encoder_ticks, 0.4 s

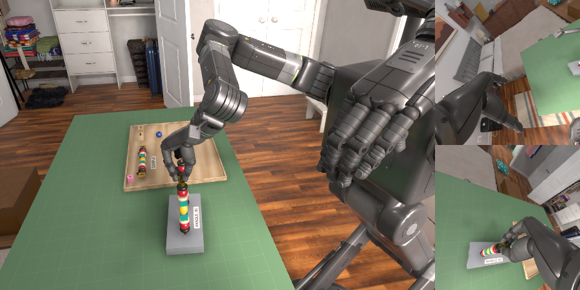R joints 115 26 -107 103 77 -99 121, 491 -141 211, 0 0 -100, 66 -75 0, 3, tips 16 34 124, 24 53 126, 7 52 125, -10 43 56, -22 41 51. L joints 131 54 -76 113 98 -104 60, 363 219 438, 0 0 -100, -100 0 0, 96, tips 15 12 123, 21 -106 124, 4 -106 125, -13 -107 122, -28 -104 102. Torso joints 320. Base. Camera 665 437 643, -37 -78 -51, -91 43 0
3352,2347,828,3215,2926,925,3421,3,16,34,124,24,53,126,7,52,125,-10,43,56,-22,41,51,3537,2663,1179,3336,3162,865,2734,96,15,12,123,21,-106,124,4,-106,125,-13,-107,122,-28,-104,102,320,0,0,2048

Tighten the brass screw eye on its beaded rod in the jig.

3349,2447,844,3304,2844,1076,3159,21,14,25,123,23,67,125,7,65,125,-10,43,59,-22,40,52,3537,2663,1179,3336,3162,864,2734,96,15,12,123,21,-106,124,4,-106,125,-13,-107,122,-28,-104,102,320,0,0,2048
